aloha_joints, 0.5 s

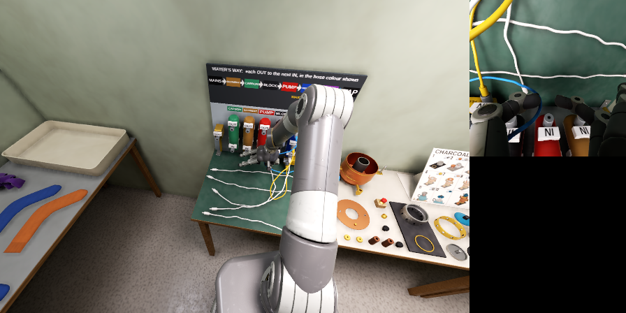R joints 21 48 11 100 -9 21 -94, 676 -105 884, 27 6 -96, 21 97 11, 24, tips 0 -25 158, 30 125 157, 0 22 160, -30 125 157. Torso joints 843. Base. Head -8 48. Camera 18 146 1711, 66 -9 -74, -14 -99 0
[0.367, 0.839, 0.190, 1.747, -0.153, 0.367, -1.642, 0.16, 0.000, -0.025, 0.158, 0.030, 0.125, 0.157, 0.000, 0.022, 0.160, -0.030, 0.125, 0.157, 0.843, 0.000, 0.000, 0.000, -0.141, 0.838]

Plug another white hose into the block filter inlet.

[0.291, 0.845, 0.273, 1.815, -0.258, 0.365, -1.748, 0.15, 0.000, -0.023, 0.157, 0.030, 0.124, 0.157, 0.000, 0.022, 0.160, -0.030, 0.125, 0.157, 0.843, 0.000, 0.000, -0.005, -0.141, 0.838]
